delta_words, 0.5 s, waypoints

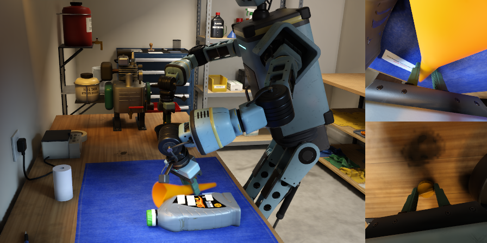R -65 554 1797, 0 100 1, 34 1 -94, 39. L 44 550 1097, 34 89 30, -66 -1 75, 28. Base. Camera 1353, 1 29 96, 100 -2 0

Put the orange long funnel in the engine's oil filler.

R down 1 tipaway 0 close 10 L left 1 up 28 tipaway 0 close 2 B500500500
